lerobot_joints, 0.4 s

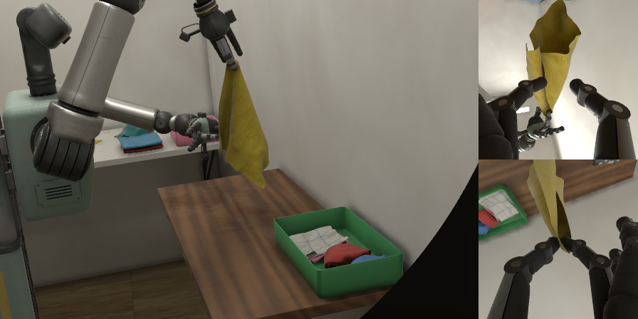R joints 153 -1 -114 76 -72 47 95, 537 52 456, 36 8 -93, 26 95 18, 0, tips 0 -6 146, 23 78 145, 0 9 148, -23 78 145. L joints 74 79 -95 108 10 50 -12, 529 205 232, 23 -97 2, 97 23 0, 29, tips 0 24 145, 23 -102 129, 0 -22 147, -23 -102 129. Torso joints 647. Base. Camera 53 -1603 686, 27 92 -27, 95 -30 -9
{"right_j1.pos": 153.2, "right_j2.pos": -0.7, "right_j3.pos": -113.9, "right_j4.pos": 76.0, "right_j5.pos": -72.1, "right_j6.pos": 47.1, "right_j7.pos": 95.1, "right_grip.pos": 0, "right_thumb_x.pos": 0.0, "right_thumb_y.pos": -6.4, "right_thumb_z.pos": 145.9, "right_index_x.pos": 23.0, "right_index_y.pos": 78.3, "right_index_z.pos": 145.0, "right_middle_x.pos": 0.0, "right_middle_y.pos": 9.0, "right_middle_z.pos": 148.0, "right_ring_x.pos": -23.0, "right_ring_y.pos": 78.2, "right_ring_z.pos": 145.2, "left_j1.pos": 74.5, "left_j2.pos": 79.4, "left_j3.pos": -95.4, "left_j4.pos": 107.5, "left_j5.pos": 10.5, "left_j6.pos": 49.6, "left_j7.pos": -12.3, "left_grip.pos": 23, "left_thumb_x.pos": 0.0, "left_thumb_y.pos": 24.3, "left_thumb_z.pos": 144.8, "left_index_x.pos": 23.0, "left_index_y.pos": -102.4, "left_index_z.pos": 129.2, "left_middle_x.pos": 0.0, "left_middle_y.pos": -22.4, "left_middle_z.pos": 146.7, "left_ring_x.pos": -23.0, "left_ring_y.pos": -102.2, "left_ring_z.pos": 128.9, "t1.pos": 647.5, "forward.pos": 0.0, "left.pos": 0.0, "turn_left.pos": 0.0}

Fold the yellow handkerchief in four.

{"right_j1.pos": 152.2, "right_j2.pos": -0.9, "right_j3.pos": -114.3, "right_j4.pos": 74.3, "right_j5.pos": -72.3, "right_j6.pos": 47.3, "right_j7.pos": 101.7, "right_grip.pos": 0, "right_thumb_x.pos": 0.0, "right_thumb_y.pos": 4.0, "right_thumb_z.pos": 140.5, "right_index_x.pos": 23.0, "right_index_y.pos": 78.0, "right_index_z.pos": 145.1, "right_middle_x.pos": 0.0, "right_middle_y.pos": -8.3, "right_middle_z.pos": 140.0, "right_ring_x.pos": -23.0, "right_ring_y.pos": 77.8, "right_ring_z.pos": 145.3, "left_j1.pos": 72.5, "left_j2.pos": 80.7, "left_j3.pos": -95.6, "left_j4.pos": 110.1, "left_j5.pos": 13.9, "left_j6.pos": 44.9, "left_j7.pos": -12.8, "left_grip.pos": 23, "left_thumb_x.pos": 0.0, "left_thumb_y.pos": 25.0, "left_thumb_z.pos": 144.9, "left_index_x.pos": 23.0, "left_index_y.pos": -103.1, "left_index_z.pos": 128.7, "left_middle_x.pos": 0.0, "left_middle_y.pos": -22.7, "left_middle_z.pos": 146.8, "left_ring_x.pos": -23.0, "left_ring_y.pos": -102.2, "left_ring_z.pos": 129.5, "t1.pos": 647.8, "forward.pos": 0.0, "left.pos": 0.0, "turn_left.pos": 0.0}
